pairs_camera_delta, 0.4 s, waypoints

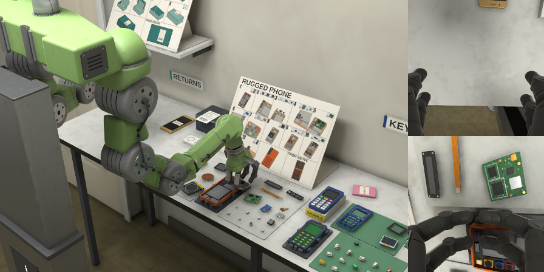R 142 161 1801, 25 75 61, -65 59 -47, 6, tips 18 -11 131, 18 11 131, -18 11 131, -18 -12 130. L -286 -121 2036, 3 86 50, 75 31 -59, 126, tips 18 74 147, 18 -74 147, -18 -74 147, -18 74 147. Base. Camera 1077, -3 -86 -50

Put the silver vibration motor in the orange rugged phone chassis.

R: position x=+0 y=-16 z=-10 grip=+1 thumb thumb_x=+0 thumb_y=+1 thumb_z=+0 index index_x=+0 index_y=+0 index_z=+0 middle middle_x=+0 middle_y=+0 middle_z=+1 ring ring_x=+0 ring_y=+0 ring_z=+0 | L: position x=+0 y=+0 z=+0 | base forward=+0 left=+0 turn_left=+0.0
